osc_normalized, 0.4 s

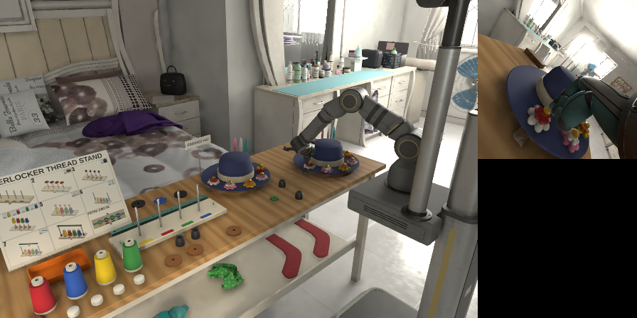R 565 -54 78, 18 -34 -92, 22 -90 38, 0, tips 18 37 67, 15 40 104, 5 37 62. Base. Camera -484 1195 784, 72 -56 -40, -62 -78 -2

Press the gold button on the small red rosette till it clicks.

[0.000, 0.003, -0.054, 0.000, 0.000, 0.000, 1.00, 0.000, 0.000, 0.000, 0.000, 0.000, 0.000, 0.000, 0.000, 0.000, 0.000, 0.000, 0.000]
